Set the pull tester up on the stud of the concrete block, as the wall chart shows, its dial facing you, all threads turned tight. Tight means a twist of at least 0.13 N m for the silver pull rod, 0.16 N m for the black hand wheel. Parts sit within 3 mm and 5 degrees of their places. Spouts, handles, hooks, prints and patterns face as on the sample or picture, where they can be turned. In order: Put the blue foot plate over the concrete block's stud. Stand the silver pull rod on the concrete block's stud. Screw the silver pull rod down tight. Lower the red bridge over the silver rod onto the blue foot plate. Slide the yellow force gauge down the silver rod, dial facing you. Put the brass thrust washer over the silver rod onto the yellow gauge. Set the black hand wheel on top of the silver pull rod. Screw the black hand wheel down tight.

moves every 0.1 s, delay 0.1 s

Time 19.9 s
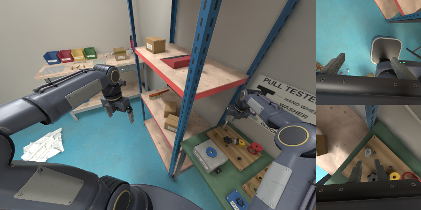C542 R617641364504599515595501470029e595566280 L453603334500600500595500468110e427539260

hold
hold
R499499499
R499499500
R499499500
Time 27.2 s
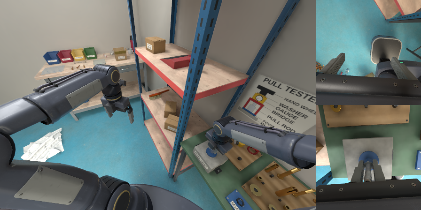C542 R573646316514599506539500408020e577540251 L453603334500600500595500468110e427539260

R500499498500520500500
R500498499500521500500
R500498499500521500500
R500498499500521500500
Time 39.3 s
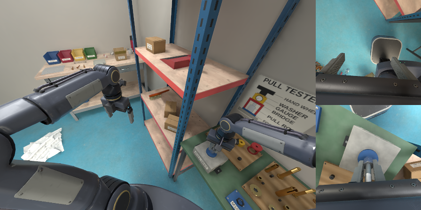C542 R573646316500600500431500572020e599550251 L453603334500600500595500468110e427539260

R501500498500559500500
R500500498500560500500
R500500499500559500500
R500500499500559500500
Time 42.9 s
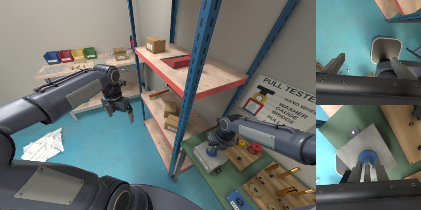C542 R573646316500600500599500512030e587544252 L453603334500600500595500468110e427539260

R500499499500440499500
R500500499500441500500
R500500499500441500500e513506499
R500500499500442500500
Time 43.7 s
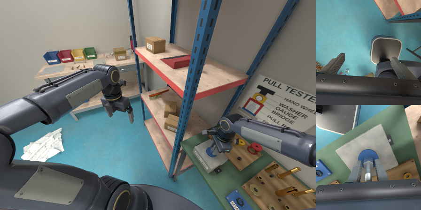C542 R574646316500600500467500594030e595548252 L453603334500600500595500468110e427539260

R500500499501442500500
R500500499500445500500
R499499499500464500500
R499499499500485500500
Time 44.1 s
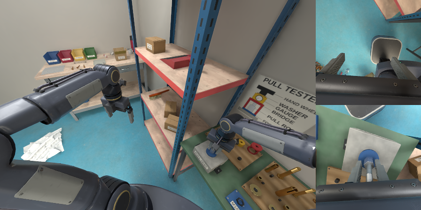C542 R573646316500600500418500557030e599551252 L453603334500600500595500468110e427539260

R500499499
R500500499500500500482
hold
hold
hold
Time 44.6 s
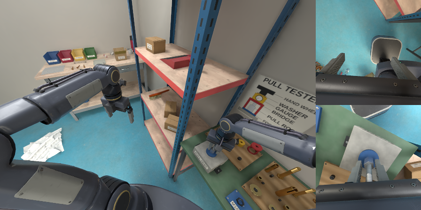C542 R573646316500600500417500556028e599551252 L453603334500600500595500468110e427539260

R500499499
hold
hold
hold
R501499498500524500500
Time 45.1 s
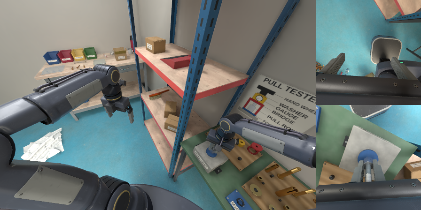C542 R573646316500600500419500558020e599551251 L453603334500600500595500468110e428539260

R501499498500547500500
R501499498500559500500
R501499499500559500500
R500499499500560500500
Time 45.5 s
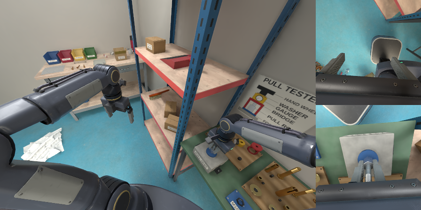C542 R573646316500600500476500597020e595548251 L453603334500600500595500468110e428539260

R500499499500559500500
R500499499500558500500
R500499499500559500500
R501499499500560500500
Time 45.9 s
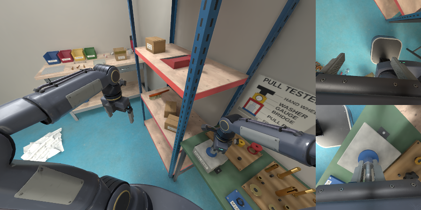C542 R573647316500600500564500577020e591546252 L453603334500600500595500468110e428539260

R501499500500560500500
R501499500500560500500
R501499500500559500500
R501499500500560500500e494497501
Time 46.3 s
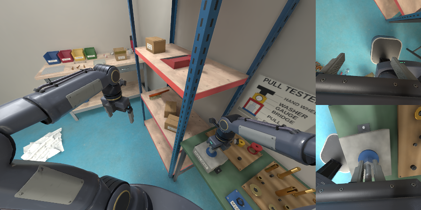C542 R573647316500600500599500513020e587544252 L453603334500600500595500468110e428539261

R501499500500559500500
R501499500500558500500
R502499500500558500500
R502499500500558500500
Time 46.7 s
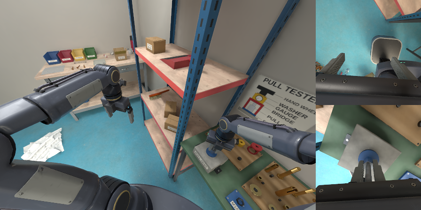C542 R573647316500600500570500429020e584543253 L453603334500600500595500468110e428539261

R502499500500560500500
R502499500500560500500
R502499500500556500510
R502499499500537500500
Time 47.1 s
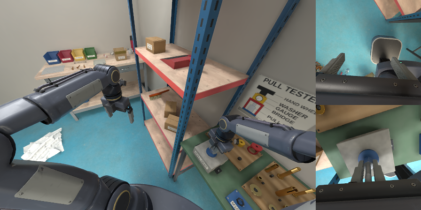C542 R573647316500600500498500400021e579541253 L453603334500600500595500468110e428539261

hold
R501499499
R500499499500496500500
R500500499500477500500
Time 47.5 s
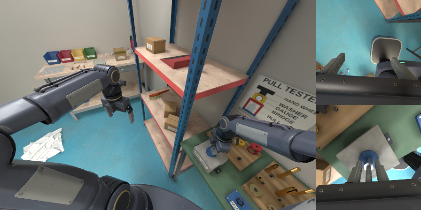C542 R574647316500600500496500400030e579541253 L453603334500600500595500468110e428539260

R500500499500455500500
R500500499500443500500
R500499499501441500500
R500499499501441500500
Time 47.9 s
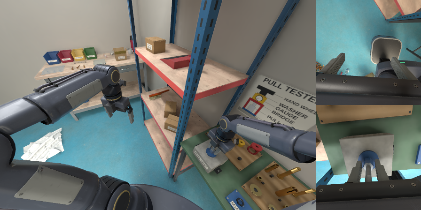C542 R574647316500600500568500427030e582542253 L453603334500600500595500468110e428539260

R500499499500441500500
R500500499500441500500
R500500499500441500500
R500500499500440499500
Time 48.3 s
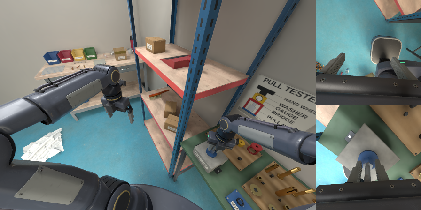C542 R574647316500600500600500491030e586544252 L453603334500600500595500468110e428539260

R499499499500441499500
R499499499500441500500
R500499499500441500500e513506499
R501500499500441500500
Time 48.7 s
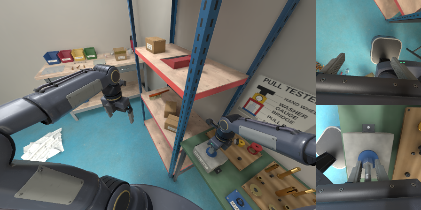C542 R573647316500600500565500576030e590546252 L453603334500600500595500468110e428539260

R500500499500441500500
R500500499500441500500
R500499499500441500500
R500499499500441500500
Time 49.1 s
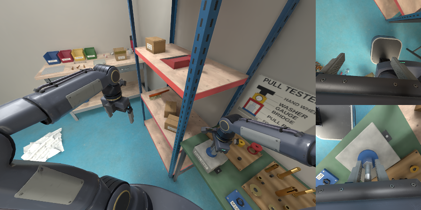C542 R574647316500600500487500599030e594548252 L453603334500600500595500468110e427539260

R500499499500440500500
R500500499501442500500
R500500499501445500500
R500499499500465500500
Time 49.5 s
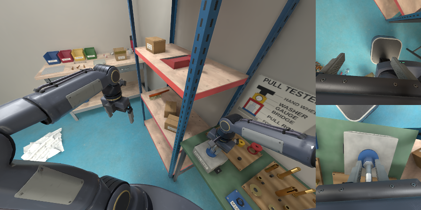C542 R574647316500600500426500567030e598550252 L453603334500600500595500468110e427539260

R500499499500485500500
hold
R499500499500500500482
hold
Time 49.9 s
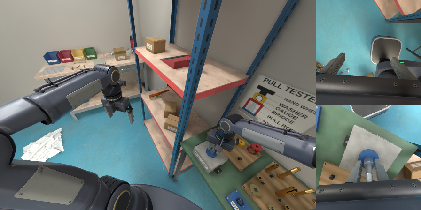C542 R573647316500600500417500556030e599551252 L453603334500600500595500468110e427539260

R500499499
hold
hold
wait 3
R501499498500524500500
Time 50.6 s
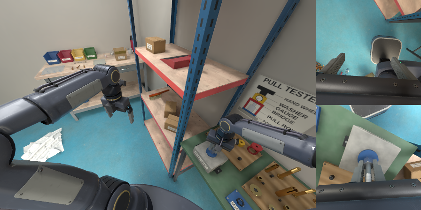C542 R573647316500600500417500556020e599551252 L453603334500600500595500468110e428539260

R501499498500547500500
R501499498500558500500
R500499498500556500500
R500499499500545500500
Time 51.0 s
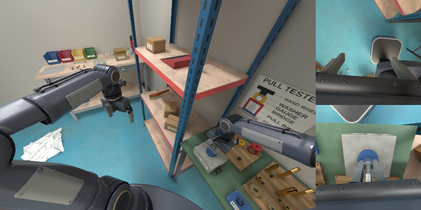C542 R573647316500600500466500594020e595548252 L453603334500600500595500468110e428539260

R500499499500530500500
R500499499500521500500
R500499499500519500500
R500499499500519500500
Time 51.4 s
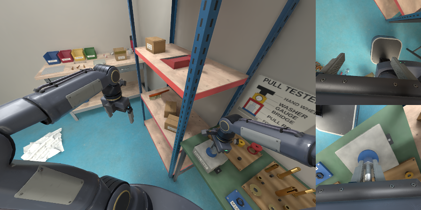C542 R573647316500600500508500600020e593547252 L453603334500600500595500468110e428539260

R500499499500522500500
R500499499500535500500
R500499499500549500500
R500499499500558500500
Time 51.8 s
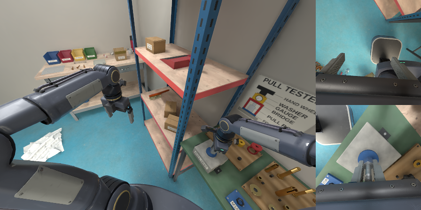C542 R573647316500600500548500588020e591546252 L453603334500600500595500468110e427539260

R500499500500559500500
R501499500500559500500
R501499500500556500500e495498501
R501499500500543500500
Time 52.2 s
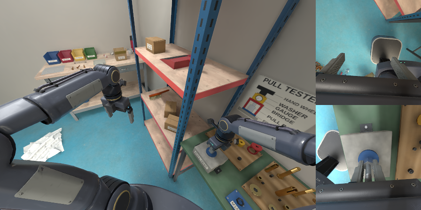C542 R573647316500600500597500524020e587544252 L453603334500600500595500468110e428539261

R501499500500530500500
R501499500500522500500
R501499500500519500500
R502499500500519500500
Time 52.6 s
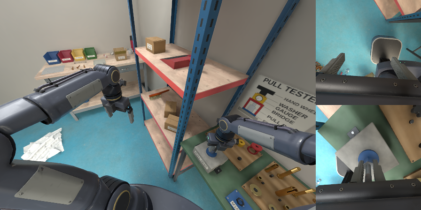C542 R573647316500600500598500481020e586544253 L453603334500600500595500468110e428539261

R502499500500522500500
R502499500500535500500
R502499500501549500500
R502499500501557500500
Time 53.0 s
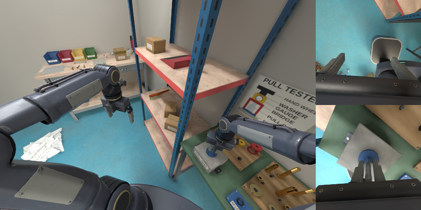C542 R573647316500600500582500443020e584543253 L453603334500600500595500468110e428539261

R502499500501557500500
R502499500501543500500
R502499500501530500500
R502499500501522500500
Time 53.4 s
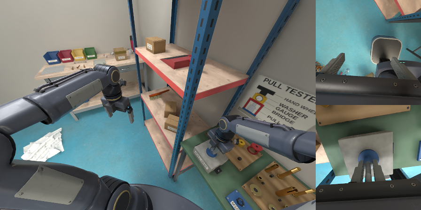C542 R573647316500600500524500403020e580542253 L453603334500600500595500468110e428539260

R503499499501520500500
R503499499501519500500
R503499499501518500510
R503499499500512500500
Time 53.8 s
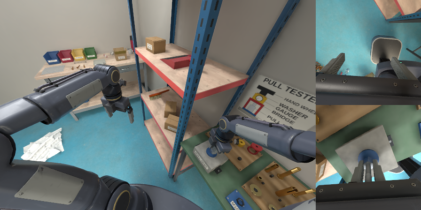C542 R573647316500600500499500400020e579541253 L453603334500600500595500468110e428539260

hold
hold
R502499499
hold
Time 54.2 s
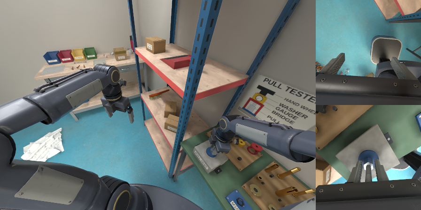C542 R574647316500600500492500400030e579541253 L453603334500600500595500468110e428539260

R499500499500496500500
R499500499501476500500
R500500499501455500500
R501499499500443500500
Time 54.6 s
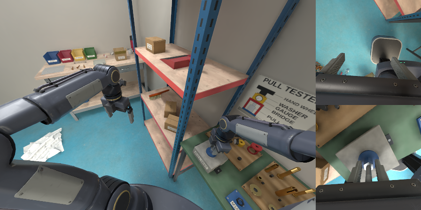C542 R573647316500600501523501403030e580542253 L453603334500600500595500468110e428539260

R500499499500442500500
R500499499500441500500
R500499498500440500500
R500500499500440499500
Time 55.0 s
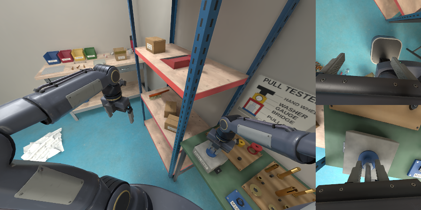C542 R574647316500600500582500443030e584543252 L453603334500600500595500468110e428539260

R500500499500441500500
R500500499500441500500
R500499499500441500500
R500499499500440500500
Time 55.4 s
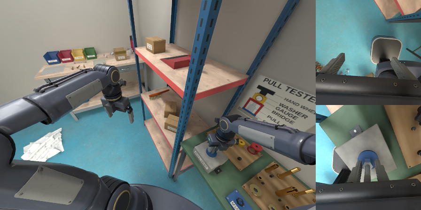C542 R574647316500600500594500533030e588545252 L453603334500600500595500468110e427539260

R500499499500441500500
R500500499501441500500
R499500499501441500500e512507499
R500499499500441500500
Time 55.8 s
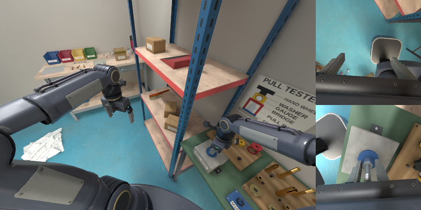C542 R574647316500600500549500587030e592547252 L453603334500600500595500468110e427539260

R500499499500441499500
R500499499500442500500
R500500499500440500500
R500500499500441500500
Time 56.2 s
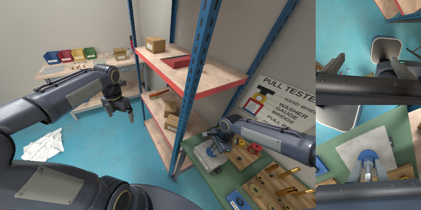C542 R573647316500600500467500595030e597549252 L453603334500600500595500468110e428539260

R500500499501445500500
R500499499500464500500
R500499499500486500500
hold
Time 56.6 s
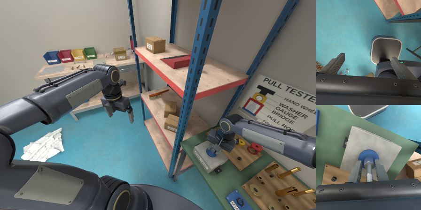C542 R574647316500600500418500557030e599551252 L453603334500600500595500468110e427539260

R500500499500500500482
hold
hold
hold
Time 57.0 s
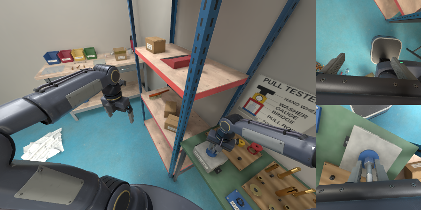C542 R573647316500600500418500557020e599551252 L453603334500600500595500468110e428539260

R501499498
hold
hold
R501499498500500500490
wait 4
R501499498500524500500
R501499498500547500500
R501499498500559500500
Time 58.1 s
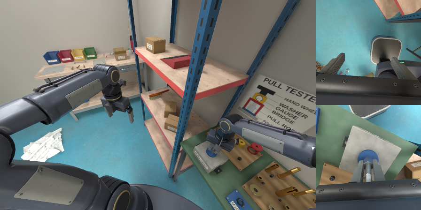C542 R573647316500600500439500579020e597550252 L453603334500600500595500468110e428539260

R501499499500559500500
R501499499500560500500
R501499499500560500500
R501499499500559500500
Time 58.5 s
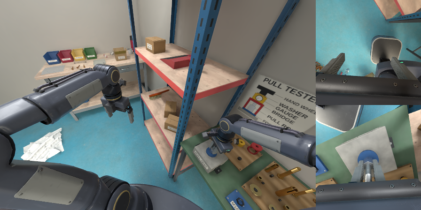C542 R573647316500600500518500598020e593547252 L453603334500600500595500468110e428539260

R501499499500559500500
R501499499500559500500
R501499500500560500500
R501499500500559500500
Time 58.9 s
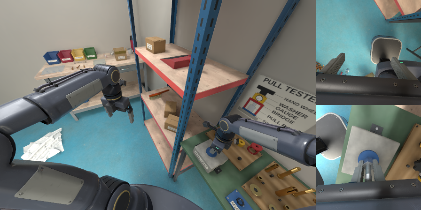C542 R573647316500600500585500552020e589545252 L453603334500600500595500468110e428539261

R501499500500556500500e495497501
R501499500500544500500
R501499500500529500500
R501499500500521500500
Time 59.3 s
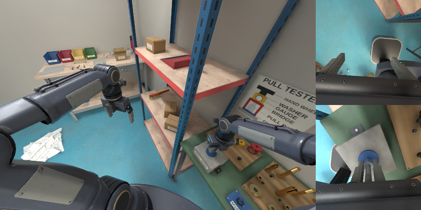C542 R573647316500600500600500496020e587544253 L453603334500600500595500468110e428539261

R501499500500520500500
R502499500500520500500
R502499500500522500500
R502499500500535500500
